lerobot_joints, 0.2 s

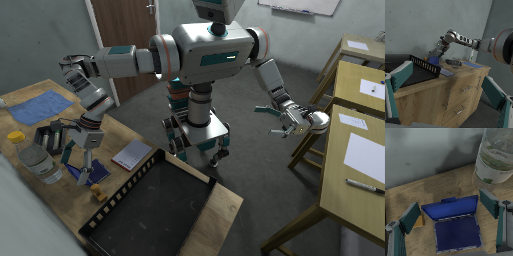R joints -61 73 79 124 -164 108 47, 427 -723 78, 26 -56 -79, -91 -42 0, 117. L joints 56 17 -30 87 -81 91 -93, 553 -13 182, -31 -94 11, -95 31 0, 132. Torso joints 173. Camera 895 -519 632, -63 35 -69, 43 90 6
{"right_j1.pos": -60.8, "right_j2.pos": 72.9, "right_j3.pos": 78.9, "right_j4.pos": 123.8, "right_j5.pos": -163.9, "right_j6.pos": 107.6, "right_j7.pos": 46.6, "right_grip.pos": 82, "left_j1.pos": 55.9, "left_j2.pos": 17.2, "left_j3.pos": -30.2, "left_j4.pos": 87.3, "left_j5.pos": -81.3, "left_j6.pos": 90.5, "left_j7.pos": -92.7, "left_grip.pos": 92, "t1.pos": 173.4}

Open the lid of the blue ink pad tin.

{"right_j1.pos": -60.7, "right_j2.pos": 72.7, "right_j3.pos": 79.1, "right_j4.pos": 124.0, "right_j5.pos": -163.9, "right_j6.pos": 107.7, "right_j7.pos": 46.4, "right_grip.pos": 84, "left_j1.pos": 56.0, "left_j2.pos": 17.1, "left_j3.pos": -30.0, "left_j4.pos": 87.6, "left_j5.pos": -81.6, "left_j6.pos": 90.6, "left_j7.pos": -92.5, "left_grip.pos": 92, "t1.pos": 172.7}
